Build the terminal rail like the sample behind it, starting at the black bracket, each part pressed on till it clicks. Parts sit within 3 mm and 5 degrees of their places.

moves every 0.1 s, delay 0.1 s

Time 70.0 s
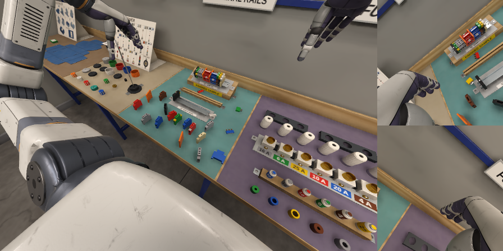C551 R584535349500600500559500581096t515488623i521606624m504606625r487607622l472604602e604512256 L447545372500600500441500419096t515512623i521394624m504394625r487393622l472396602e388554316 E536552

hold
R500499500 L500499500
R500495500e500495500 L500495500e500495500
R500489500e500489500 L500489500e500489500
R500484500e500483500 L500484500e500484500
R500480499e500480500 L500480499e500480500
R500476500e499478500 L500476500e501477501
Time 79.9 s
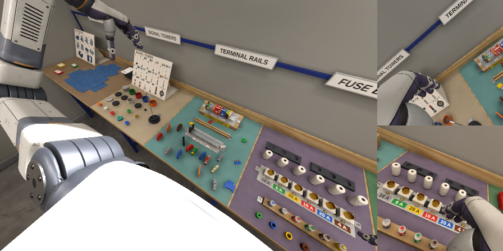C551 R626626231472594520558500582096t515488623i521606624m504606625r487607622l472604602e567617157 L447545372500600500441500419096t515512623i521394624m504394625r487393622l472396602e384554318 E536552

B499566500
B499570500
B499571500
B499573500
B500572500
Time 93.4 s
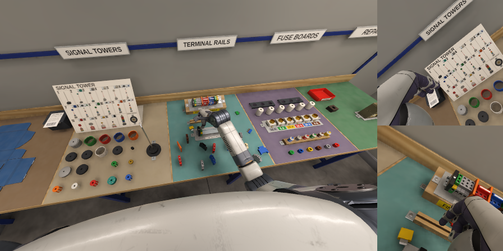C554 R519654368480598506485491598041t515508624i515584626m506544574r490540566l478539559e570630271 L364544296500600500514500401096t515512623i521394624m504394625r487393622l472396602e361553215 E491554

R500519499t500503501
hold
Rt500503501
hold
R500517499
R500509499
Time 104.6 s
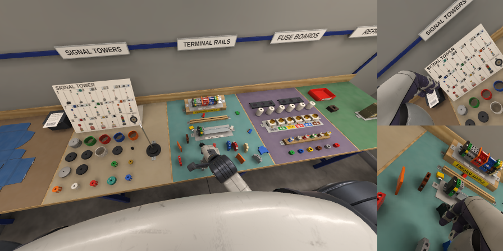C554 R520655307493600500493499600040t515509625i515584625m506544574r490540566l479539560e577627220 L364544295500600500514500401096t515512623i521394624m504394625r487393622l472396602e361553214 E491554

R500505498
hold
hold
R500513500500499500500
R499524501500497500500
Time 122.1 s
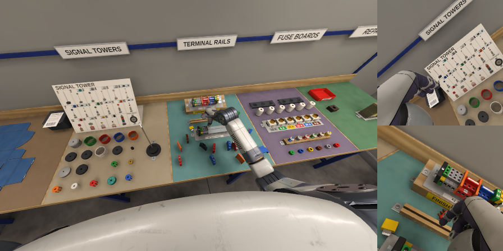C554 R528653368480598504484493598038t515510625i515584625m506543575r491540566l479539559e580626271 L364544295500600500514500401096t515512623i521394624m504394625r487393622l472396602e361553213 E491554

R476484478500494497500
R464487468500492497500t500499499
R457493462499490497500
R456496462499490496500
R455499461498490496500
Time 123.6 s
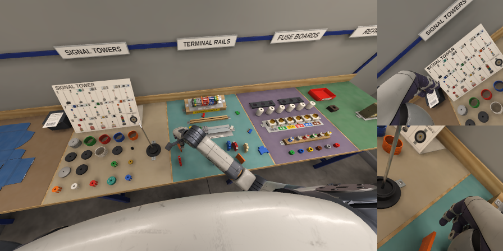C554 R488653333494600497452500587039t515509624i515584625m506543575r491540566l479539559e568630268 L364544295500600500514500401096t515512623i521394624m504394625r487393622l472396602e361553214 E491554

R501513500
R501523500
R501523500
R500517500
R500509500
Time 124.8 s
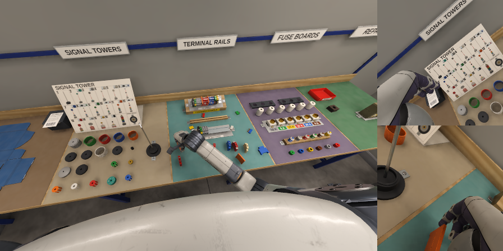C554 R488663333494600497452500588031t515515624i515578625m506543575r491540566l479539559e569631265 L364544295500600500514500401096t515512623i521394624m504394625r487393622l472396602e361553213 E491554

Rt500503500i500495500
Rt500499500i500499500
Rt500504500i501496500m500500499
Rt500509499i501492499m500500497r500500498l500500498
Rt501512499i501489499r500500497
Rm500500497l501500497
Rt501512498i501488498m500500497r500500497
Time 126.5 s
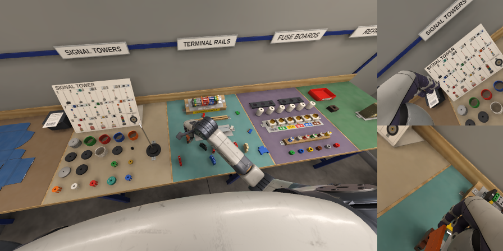C554 R506645343493600498464499593029t515516624i515576625m506544564r491541557l479541552e577628271 L364544295500600500514500401096t515512623i521394624m504394625r487393622l472396602e361553213 E491554

R546493527500508500500
R546496528500509500500r500502499l500501499
R546499528500510500500
R538510523500509500500
R521524515500506499500
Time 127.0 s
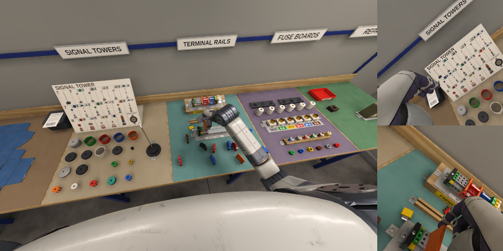C554 R532644359493600499482500598029t515516624i515576625m506545562r490543556l478542551e587624272 L364544295500600500514500401096t515512623i521394624m504394625r487393622l472396602e361553213 E491554

R506531506500504499500
R498526501
R497517499
hold
hold
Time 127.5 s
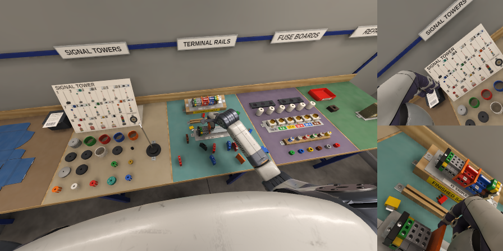C554 R533655360493600499485500599029t515516624i515576625m506545562r490543556l478542551e585625269 L364544295500600500514500401096t515512623i521394624m504394625r487393622l472396602e361553213 E491554

hold
hold
R497506500
R495512500
hold
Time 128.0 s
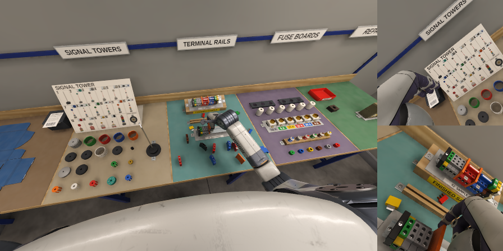C554 R532658360493600499485500599029t515516624i515576625m506545562r490543556l478542551e584626269 L364544295500600500514500401096t515512623i521394624m504394625r487393622l472396602e361553214 E491554

R499503500500501501500
hold
R500500500500500500500
Rt501509499i501491499
Rt500503500i500497500
Rt500499500i500501500
Rt500497500i500503500
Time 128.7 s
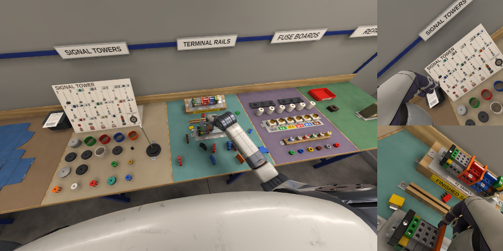C554 R532658360493600499485500599031t514515624i514577626m506545562r490543556l478542551e584626269 L364544295500600500514500401096t515512623i521394624m504394625r487393622l472396602e361553213 E491554

Rt500495500i500505500
Rt500494500i500507500m500499505r500498504l500498504
Rt500496500i500505500m500499506r500499504l500499503
Rt501499500m500500506r500498507l501498506
R500499500m500500506l500499503
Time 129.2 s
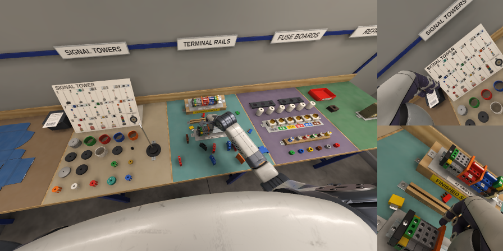C554 R532658360493600499485500599040t514509624i515584626m506544568r490541560l478540555e584626269 L364544295500600500514500401096t515512623i521394624m504394625r487393622l472396602e361553213 E491554

R500492500m500500506r500500504l500500503
R500482501r500500502l500500502
R500469504501500502500r500500502
R499463508502500504500
R499476517504499507500r500500501l501500501
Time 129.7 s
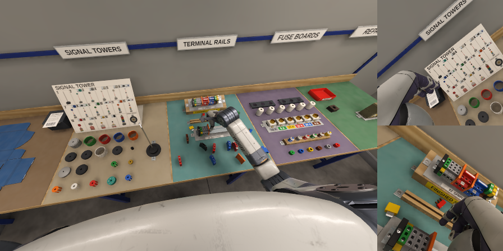C554 R532647362490600501486498599040t515510624i515584626m506544574r490540565l478540558e585625272 L364544295500600500514500401096t515512623i521394624m504394625r487393622l472396602e361553214 E491554

R499495522504499509500
R499510517503499508500
R499516509
R499516502501500501500
R499511500
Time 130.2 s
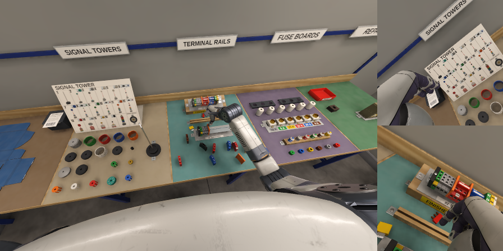C554 R531650369480598505485492598040t515510624i515584626m506544574r490540566l479540559e584625273 L364544295500600500514500401096t515512623i521394624m504394625r487393622l472396602e361553213 E491554

R500509500
R501509500
R500510500
R500514499500500500500
R500516499t499500501
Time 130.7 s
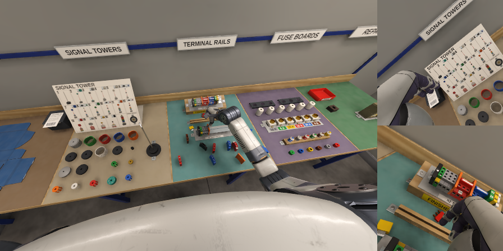C554 R531652370480598506485491598040t515509624i515584626m506544574r490540566l479540559e584625273 L364544296500600500514500401096t515512623i521394624m504394625r487393622l472396602e361553214 E491554

R500519499
hold
hold
hold
hold
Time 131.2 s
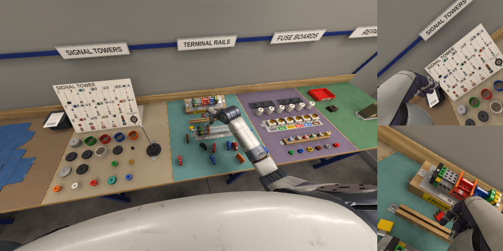C554 R531652371480598504485492599040t515509624i515584626m506544574r490540566l479540559e583625274 L364544296500600500514500401096t515512623i521394624m504394625r487393622l472396602e361553215 E491554

R501510499
R501501498
R501494494502502500500
R503488486501505499500e505501489
R506487469500508497500
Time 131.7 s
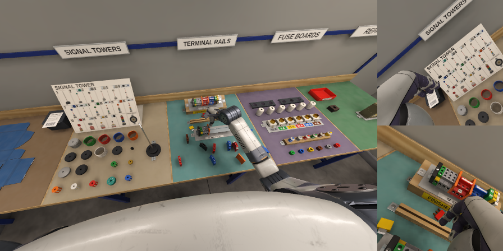C554 R531650366481598505488493599039t515510625i515584626m506544574r490540566l479540559e584625270 L364544295500600500514500401096t515512623i521394624m504394625r487393622l472396602e361553213 E491554

R509492454498510496500
R511499446497512495500
R512504446497512495500
R511509449496512496500
R510514455496511496500
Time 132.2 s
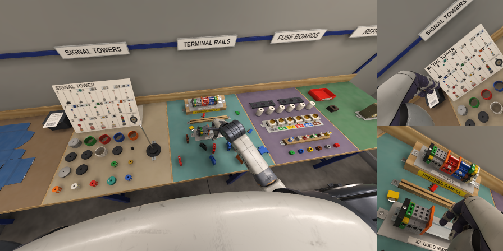C554 R538650338490600503510498599039t515510625i515584626m506544574r490540566l479540559e586628249 L364544295500600500514500401096t515512623i521394624m504394625r487393622l472396602e361553213 E491554

R506518469497508497500
R503518484498504498500
R501512495
hold
hold
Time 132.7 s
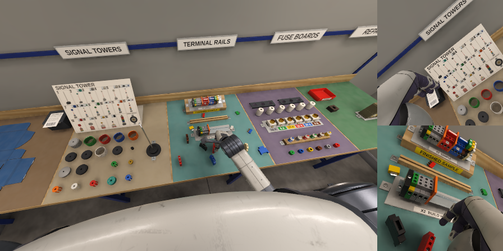C554 R539656331493600501516500599039t515510625i515584626m506544574r490540566l479540559e586629240 L364544295500600500514500401096t515512623i521394624m504394625r487393622l472396602e361553213 E491554

hold
R500513500
R500524500
R500525500
R500517500
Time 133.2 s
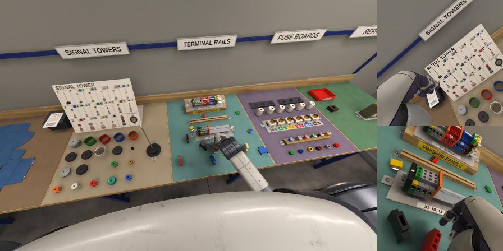C554 R539664331493600501516500599039t515510625i515584626m506544574r490540566l479540559e585629238 L364544295500600500514500401096t515512623i521394624m504394625r487393622l472396602e361553213 E491554

R500509500
hold
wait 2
Rt500502500i500496500
hold
Rt500503500i500495500
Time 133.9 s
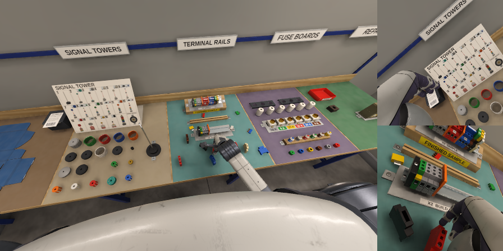C554 R539666331493600501516500599037t515511625i515581626m506544574r490540566l479540559e585629238 L364544295500600500514500401096t515512623i521394624m504394625r487393622l472396602e361553213 E491554

Ri500495500
Rt500503500i500495500
Rt500503500i500494500
Rt500504500i500494500
Rt501501500i501497500
Rt501506499i501494499m500500499r500500499
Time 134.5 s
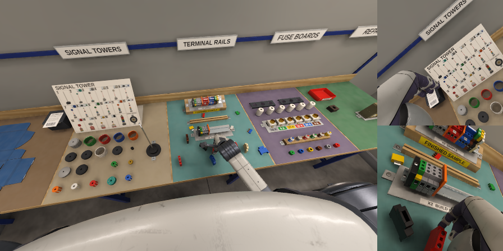C554 R539666331493600501516500599031t515513625i515575626m506544574r490541566l479540559e585629238 L364544295500600500514500401096t515512623i521394624m504394625r487393622l472396602e361553213 E491554

Rt501511498i501490498m500500497r500500497l500500497
Rt501512498i501489498
Rt500514499i501488498m500500497r500500497
R500496500t500513499m500500497r500500497l501501498
R500489500i501487498m500500497l501501498
R500478505500499500500m500500497r500500497l500501498
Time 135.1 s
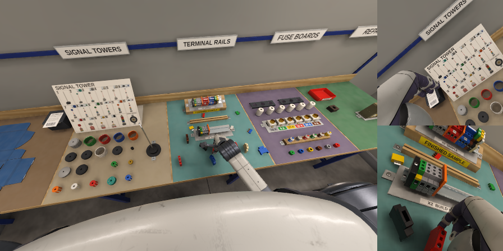C554 R539665331493600501516500599030t515514625i515574625m506544569r490540561l479540555e585629238 L364544295500600500514500401096t515512623i521394624m504394625r487393622l472396602e361553213 E491554

R500468512500496500500e506499523
R500465526500492500500m500500497r500501497l500500498e509498538
R499469541500488500500e507495551
R498477553500485500500m500500497l500501498
R497487558500483500500m500501498r499501498
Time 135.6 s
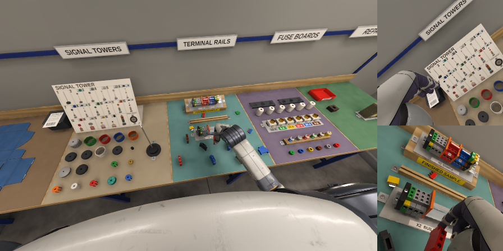C554 R539648348493600500499500600030t515514625i514574626m506544565r491541557l479541552e588627259 L364544295500600500514500401096t515512623i521394624m504394625r487393622l472396602e361553214 E491554

R496502548500486500500
R494520526500492500500
R493529508500496500500
R494525500
R496515498
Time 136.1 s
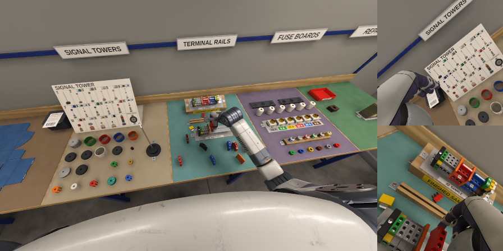C554 R536655361494600498484501599030t515514625i514574626m506545563r490542556l478542551e587625269 L364544295500600500514500401096t515512623i521394624m504394625r487393622l472396602e361553213 E491554

R498507499
hold
hold
hold
R499506500
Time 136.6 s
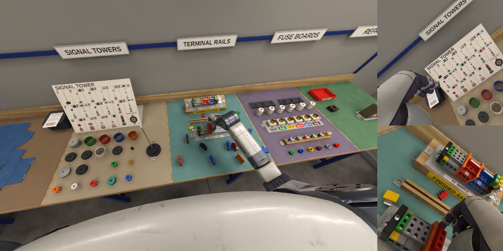C554 R536658361493600499484500599030t515514625i514574626m506545563r490542556l478542551e586625269 L364544295500600500514500401096t515512623i521394624m504394625r487393622l472396602e361553214 E491554

R497511500
R498509500
R499503500
hold
hold
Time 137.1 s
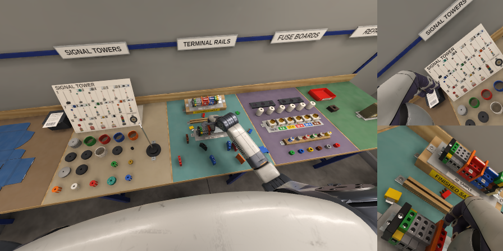C554 R535661361494600499484500599030t515515625i514574626m506545563r490542556l478542551e585626268 L364544295500600500514500401096t515512623i521394624m504394625r487393622l472396602e361553213 E491554

Rt500510499i501490499m500500499r500501500
Rt500503500i501497500m500500499
Rt500499500i500501500m500500501r500499500
R500500500t500496500i500503500m500500501r500499500
Rt500495500i500504500
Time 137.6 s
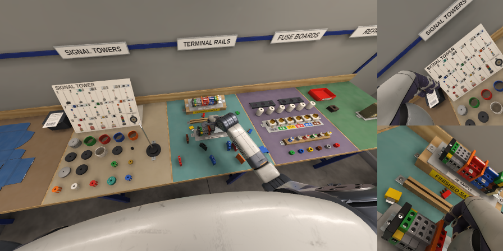C554 R535661361494600498484501599034t515512625i514577626m506545564r490541556l478542551e585626268 L364544295500600500514500401096t515512623i521394624m504394625r487393622l472396602e361553213 E491554

Rt500493500i500509500m500499505r500500503l501498502
Rt500498500i500507500m500499507r500499504l500499503
Ri500504500m500499507r500499507l500498506
R500499500m500500505
R500492500i501499500m500500504r500500504l500500503
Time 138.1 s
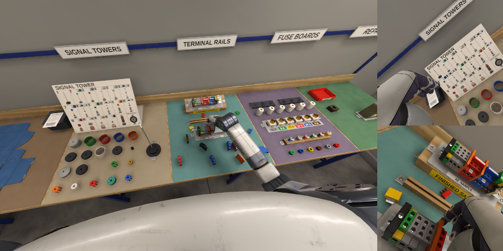C554 R535661361494600498484501599040t515509625i514585626m506543572r490540563l478539557e585626268 L364544295500600500514500401096t515512623i521394624m504394625r487393622l472396602e361553213 E491554

R500482501501500501500r500500502l501500502
R500468504501500502500r500500502
R500462509502500504500
R499474516504500507500l500500501
R499492522505500509500
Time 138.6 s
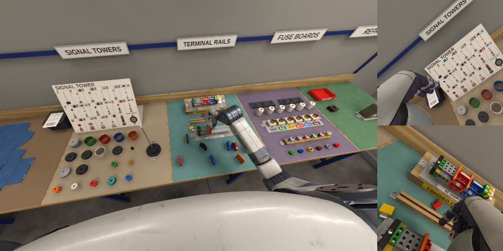C554 R534647365487599502484496599040t515509625i515584626m506543574r490540566l479539559e586624272 L364544295500600500514500401096t515512623i521394624m504394625r487393622l472396602e361553214 E491554

R500508517503500508500
R500516508502500504500
R500516502501500502500
R500512500
R500509500
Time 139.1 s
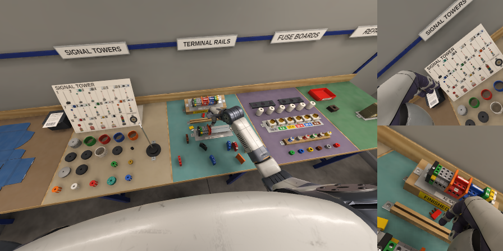C554 R534653370480598505485491598040t514509625i515584626m506543574r490540566l478539560e585625271 L364544295500600500514500401096t515512623i521394624m504394625r487393622l472396602e361553214 E491554

R500509500
R500511500t501501500
R499515500
R499517500
R499519499t501502500
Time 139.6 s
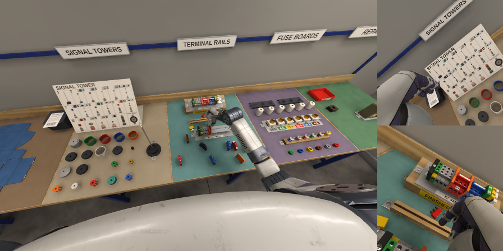C554 R534654371479598505485491598041t515508624i515584626m506543574r490540566l478539560e585625273 L364544296500600500514500401096t515512623i521394624m504394625r487393622l472396602e361553215 E491554

R500520499
Rt501503500
Rt500503501
hold
R499517499t499504501
R499509499t499504501
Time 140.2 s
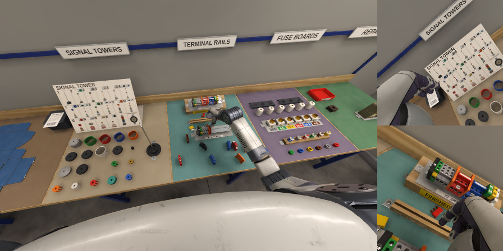C554 R534654371480598504484493599040t516509624i515584626m506543574r490540566l478539560e585625273 L364544296500600500514500401096t515512623i521394624m504394625r487393622l472396602e361553215 E491554

R499501498
R503494496502500500500
R510488490502500499500t500502501
R522486478500499498500t500499500
R532490468499498497500t500498500
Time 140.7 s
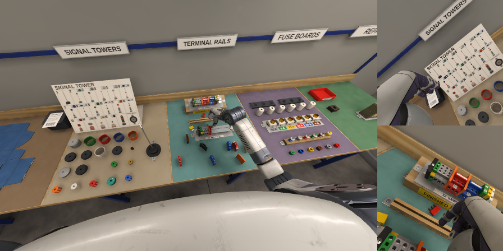C554 R539650365482598504484493598037t515512625i515584626m506543574r490540566l478539560e590624268 L364544295500600500514500401096t515512623i521394624m504394625r487393622l472396602e361553213 E491554

R539495463499498496500
R541498461498499496500
R541501461498499496500
R541504461498498496500
R537508464498498496500
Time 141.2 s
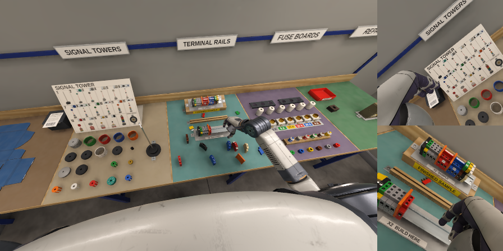C554 R560650344489599501481497598039t515510625i515584626m506543574r490540566l478539560e609616248 L364544295500600500514500401096t515512623i521394624m504394625r487393622l472396602e361553213 E491554

R533511468498498497500
R522515479498499498500
R512516489499499498500
R505511497
hold
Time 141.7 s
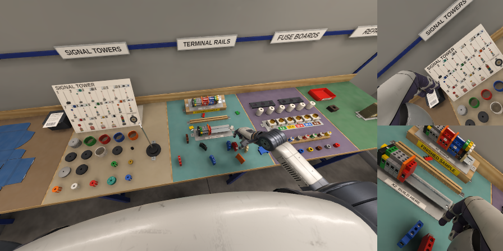C554 R571656334493600499478500598039t515510625i515584626m506543574r490540566l478539560e616609236 L364544295500600500514500401096t515512623i521394624m504394625r487393622l472396602e361553213 E491554

R500501500
hold
R500502500
R499513500
R499523500
R500523500
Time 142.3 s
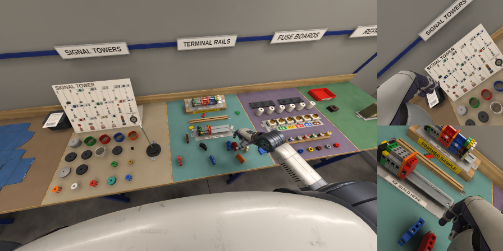C554 R571660334493600499478500598039t515510625i515584626m506543574r490540566l478539560e614611236 L364544295500600500514500401096t515512623i521394624m504394625r487393622l472396602e361553214 E491554

R500517500
R500509500
hold
hold
hold
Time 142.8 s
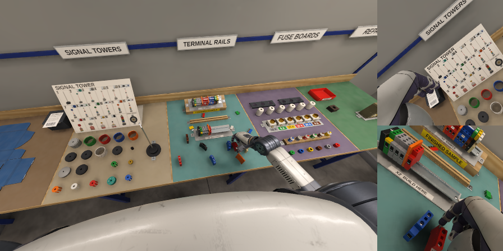C554 R571666334493600499478500598038t515510625i515584626m506543574r490540566l478539560e613612236 L364544295500600500514500401096t515512623i521394624m504394625r487393622l472396602e361553213 E491554

Rt500504500i500497500
hold
Rt500504500i500497500
Rt500504500i500496500
Ri500495500
Rt500503500i500495500
Rt500500499i500498499
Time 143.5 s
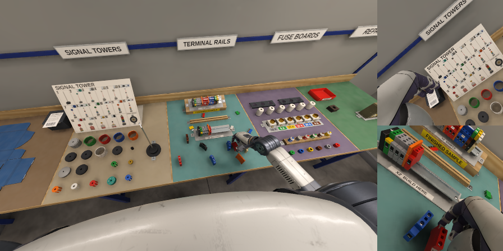C554 R571666334493600499478500598031t515515625i515578626m506543574r490540566l478539560e613612236 L364544295500600500514500401096t515512623i521394624m504394625r487393622l472396602e361553213 E491554

Rt500505499i500494499m500500499r500500499l500500499
Rt501510499i501490499m500500497r500500497l501500497
Rt501512499i501489499
Rm500500497r500500497l501501497
Rt501513498i501488498m500500497r500500497l501500498
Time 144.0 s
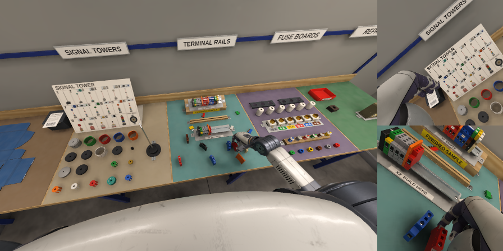C554 R571666334493600499478500598029t515516624i515577626m506543571r490540563l479540556e613612236 L364544295500600500514500401096t515512623i521394624m504394625r487393622l472396602e361553213 E491554

R500496500m500500497l500500498
R500489500m500500497r500500497l500500498
R498478503
R493466507500501500500i501487498m500500497r500501497l500501498
R484461516
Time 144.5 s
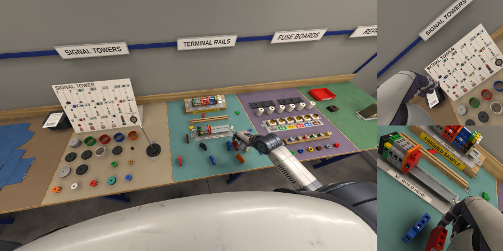C554 R570659335493600499479500598029t515517624i515577626m506544567r490540559l479540554e614611238 L364544295500600500514500401096t515512623i521394624m504394625r487393622l472396602e361553214 E491554

R473463527499502500500m500500497r500501498l500501498
R464470536
R458480540500502500500
R457493540500502500500m500501499r499501499l500501499
R456504539500503500500
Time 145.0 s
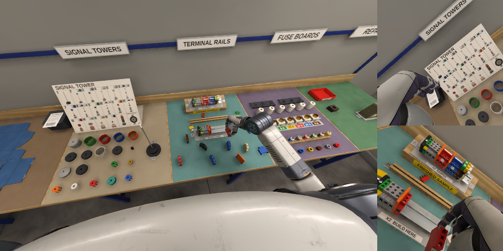C554 R553644351493600499482500598029t515517624i515576626m506544564r490541557l478541551e602619263 L364544295500600500514500401096t515512623i521394624m504394625r487393622l472396602e361553213 E491554

R463517529
R476529514501501500500
R488533503
R495526499
R498516498
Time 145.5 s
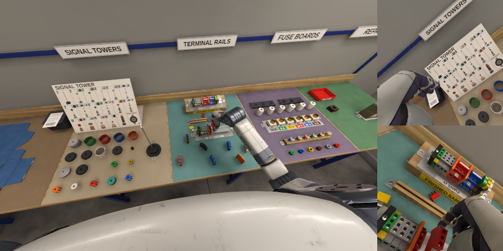C554 R539657361493600499484500599029t515517624i515576626m506545563r490542556l478542551e590624269 L364544295500600500514500401096t515512623i521394624m504394625r487393622l472396602e361553214 E491554

R499507499
hold
hold
hold
R499506499
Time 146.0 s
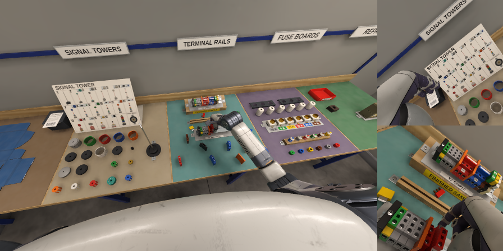C554 R539658361493600499484500599029t515517624i515576626m506545563r490542556l478542551e590624268 L364544295500600500514500401096t515512623i521394624m504394625r487393622l472396602e361553213 E491554

R497511499501499501500
R497509499
hold
hold
Rt500509499i501491499r500501500
